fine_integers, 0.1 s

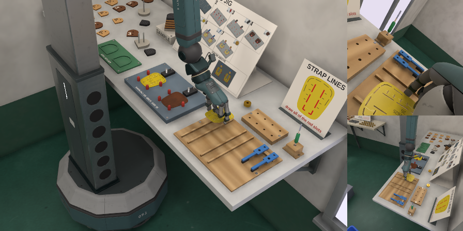R 156 -549 889, 10 -2 -99, 0 -100 2, 46, tips 15 5 125, 15 87 125, 6 44 72. Base. Camera -584 -1285 1823, 44 59 -67, 81 -59 2
15604,-54872,88912,31157,71,1622,4560,1497,460,12456,1504,8685,12514,609,4354,7243,0,0,0

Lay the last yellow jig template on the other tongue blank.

14256,-49860,88999,31236,54,1521,4224,1503,688,12397,1510,8470,12522,608,4352,7292,11,0,-1
